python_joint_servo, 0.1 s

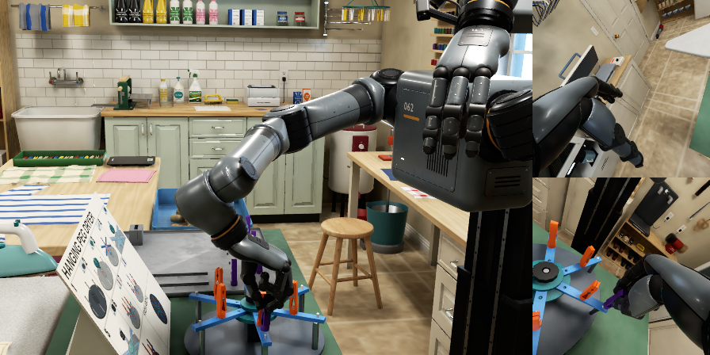R joints 80 7 -69 52 113 -98 -105, 495 106 144, -2 -1 -100, -97 24 2, 2, tips 16 37 123, 24 58 125, 6 53 123, -14 43 56. L joints 69 146 -38 144 108 -79 71, 362 397 481, -1 0 -100, -73 -69 0, 96, tips 17 13 122, 29 -106 123, 6 -107 125, -18 -107 121. Torso joints 802. Base. Camera 808 1005 605, -31 -92 -24, -95 32 2
right.servo_j([1.390, 0.114, -1.204, 0.916, 1.972, -1.712, -1.831])
right.gripper.move(0.002)
right.move_thumb(0.016, 0.037, 0.123)
right.move_index(0.024, 0.058, 0.125)
right.move_middle(0.006, 0.053, 0.123)
right.move_ring(-0.014, 0.043, 0.056)
left.servo_j([1.207, 2.556, -0.656, 2.510, 1.887, -1.380, 1.245])
left.gripper.move(0.096)
left.move_thumb(0.017, 0.013, 0.122)
left.move_index(0.029, -0.106, 0.123)
left.move_middle(0.006, -0.107, 0.125)
left.move_ring(-0.018, -0.107, 0.121)
torso.move(0.802)
base.move(0.000, 0.000, 0.000)

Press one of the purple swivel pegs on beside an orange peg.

right.servo_j([1.372, 0.119, -1.189, 0.899, 1.986, -1.682, -1.738])
right.gripper.move(0.000)
right.move_thumb(0.021, 0.055, 0.116)
right.move_index(0.023, 0.042, 0.119)
right.move_middle(0.006, 0.051, 0.122)
right.move_ring(-0.013, 0.043, 0.056)
left.servo_j([1.208, 2.557, -0.657, 2.510, 1.887, -1.379, 1.245])
